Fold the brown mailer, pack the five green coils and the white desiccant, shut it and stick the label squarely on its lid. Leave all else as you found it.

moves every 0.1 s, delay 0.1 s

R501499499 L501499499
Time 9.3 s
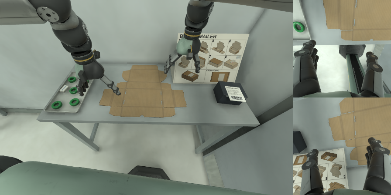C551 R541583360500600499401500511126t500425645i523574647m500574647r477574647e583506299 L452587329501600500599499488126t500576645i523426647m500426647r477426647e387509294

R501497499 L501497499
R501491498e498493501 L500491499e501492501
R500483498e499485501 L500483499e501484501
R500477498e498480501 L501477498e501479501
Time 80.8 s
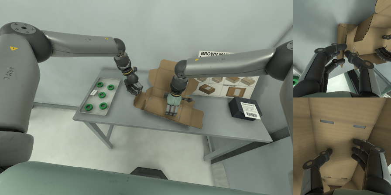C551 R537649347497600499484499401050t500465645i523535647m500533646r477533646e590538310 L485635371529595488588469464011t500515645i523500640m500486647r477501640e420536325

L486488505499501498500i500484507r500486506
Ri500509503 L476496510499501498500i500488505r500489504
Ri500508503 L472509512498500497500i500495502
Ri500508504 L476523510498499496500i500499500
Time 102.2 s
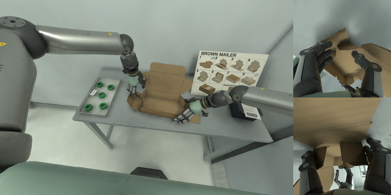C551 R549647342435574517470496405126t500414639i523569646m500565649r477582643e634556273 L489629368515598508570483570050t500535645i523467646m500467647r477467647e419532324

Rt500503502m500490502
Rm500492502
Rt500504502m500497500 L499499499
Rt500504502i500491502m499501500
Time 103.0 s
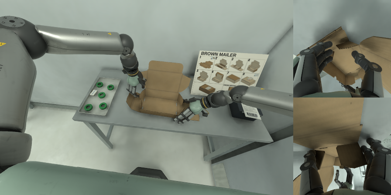C551 R549647342435574517470496405123t500418642i523569646m500559651r477582643e634556273 L489628368515598509570483570050t500535645i523467646m500467647r477467647e419532324

R504501499t500503502 L502495497500496501500t500497500i500503500m500504500r500503500
R511498497t500504502 L508486493498491501500t500493500i500507500m500507500r500507500
R516496496 L515484489496485502500t500490500i500510500m500510500r500510500
R517494495i500495501 L520490485495479503500t500488500i500512500m500511500r500512500
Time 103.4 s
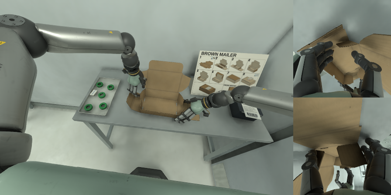C551 R553646342435574518470497405120t500422644i523563648m500559651r477582643e635555270 L491625366513599508563486576043t500532645i523470646m500471647r477471647e423530324

R518492497501498500500i500497500 L524496482494476503500t500497500i500501500m500501500r500501500
R519490502501495501500 L524499482494476503500t500492498i500504499m500505499r500504499e531500505
R520489507501491502500 L527502483494478502500t500499500i500501500m500502500r500501500e536495503
R520489511501488503500 L533506485496482502500t500496500i500504500m500505500r500505500e540501503
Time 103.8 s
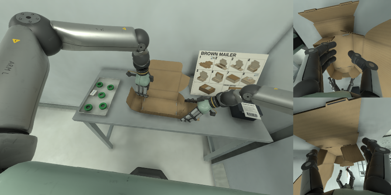C551 R561643342434573516475498403118t500423644i523559648m500559651r477582643e636553268 L502623359507600502533496594028t500524644i523477646m500478646r477477646e435530326

R515491511501490503500 L537511487497489501500t500497501i500504501e540509503
R506495505501495502500 L535518490499495500500t500497500i500502500r500502500
R500498500 L526525493500499500500t500485494i500508497m500508497r500508497
L512532496t500499500i500502500m500501500r500501500
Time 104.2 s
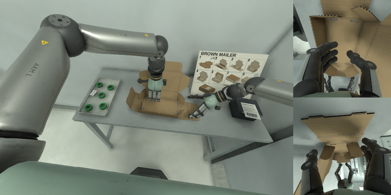C552 R566640345429570508486498401118t500423644i523559648m500559651r477582643e634552271 L517630354505600499519500598021t500520645i523481647m500482647r477481646e450535327

L501536498t500493498i500504499m500504499r500504499
L498535499t500505503i500498502m500497502r500497502
L498529499t500504502r500498501
L499519499t500505502i500498501m500497501
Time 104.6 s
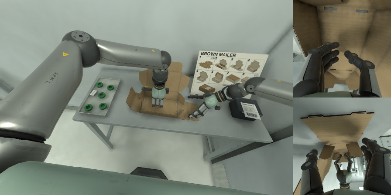C551 R566640345430571509486498401118t500423644i523559648m500559651r477582643e635552271 L519645354505600499519500598014t500516644i523483646m500484646r477483646e453545328

L499514499
L499513499
L499515499
hold
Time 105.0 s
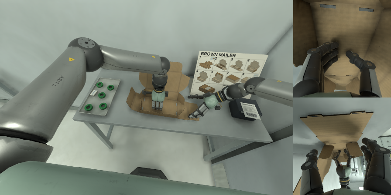C551 R566640346430571509486499401118t500423644i523559648m500559651r477582643e635552272 L519649355504600500519499598018t500519644i523483645m500483646r477482647e454547329

R500501502
L499515499t500502501i500498502
Li500497502m500498501
Lt500498500i500499501m500501500r500502500
